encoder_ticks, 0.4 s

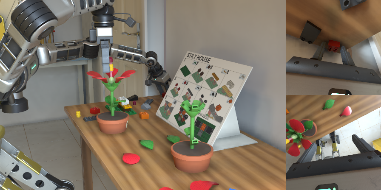R joints 143 42 -111 104 -49 98 -123, 362 -177 280, 0 0 -100, 0 -100 0, 110. L joints 95 34 -120 43 -88 55 47, 670 424 21, 39 27 -88, -56 83 0, 47. Torso joints 220. Base. Camera 338 -1297 475, 12 96 -26, 99 -13 -2
3675,2526,787,3227,1486,3162,651,110,3134,2432,685,2532,1050,2675,2587,47,220,0,0,2048

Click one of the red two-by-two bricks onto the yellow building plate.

3675,2526,787,3227,1486,3162,651,110,3133,2429,684,2529,1048,2675,2594,7,220,0,0,2048
